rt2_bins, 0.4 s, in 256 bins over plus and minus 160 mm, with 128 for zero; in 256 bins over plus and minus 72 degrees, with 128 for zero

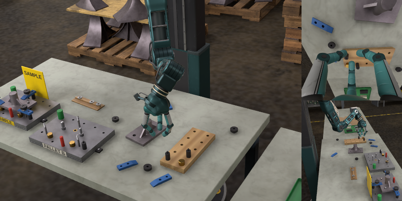R 423 218 119, 0 0 -100, -84 54 0, 30, tips 0 -23 153, 20 12 153, -20 12 153. Base. Camera 1520 1020 1080, -68 -51 -52, -56 82 -8

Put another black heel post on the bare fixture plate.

0 114 193 124 128 128 128 203 128 128 128 128 128 128 128 128 128 128 128 128
